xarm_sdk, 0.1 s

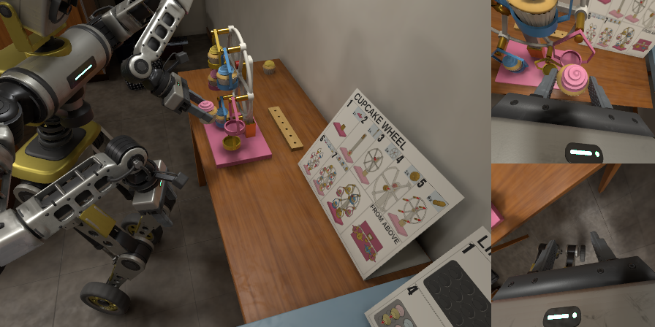R 388 -213 139, 17 18 -97, 20 -97 -14, 64. L 404 62 236, 69 28 -67, 41 -91 3, 58. Base. Camera 670 -656 768, -15 70 -70, 98 21 0
right.set_servo_cartesian([388.1, -212.8, 139.0, -171.7, -11.8, 10.1])
right.set_gripper_position(492)
left.set_servo_cartesian([403.9, 61.9, 236.0, 177.5, -47.8, 25.9])
left.set_gripper_position(447)
base.move(0.0, 0.0, 0.0)

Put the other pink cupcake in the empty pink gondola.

right.set_servo_cartesian([388.1, -212.8, 138.8, -171.6, -11.8, 10.1])
left.set_servo_cartesian([408.7, 67.9, 213.9, 179.5, -48.6, 23.8])
left.set_gripper_position(418)
base.move(0.2, -0.1, 0.0)
